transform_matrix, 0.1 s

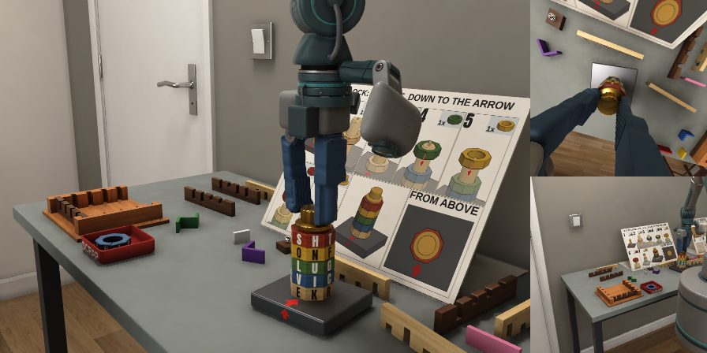R 612 -51 135, 0 -1 -100, 48 -88 1, 31. Base. Camera 421 -677 340, 18 95 -24, 98 -19 0
matrix: 0.876 0.482 0.003 0.612 0.482 -0.876 -0.009 -0.051 -0.001 0.009 -1.000 0.135; gripper: 0.031
base: 0.000 0.000 0.000

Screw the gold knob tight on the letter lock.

matrix: 0.872 0.490 0.002 0.611 0.490 -0.872 -0.009 -0.051 -0.002 0.009 -1.000 0.134; gripper: 0.042
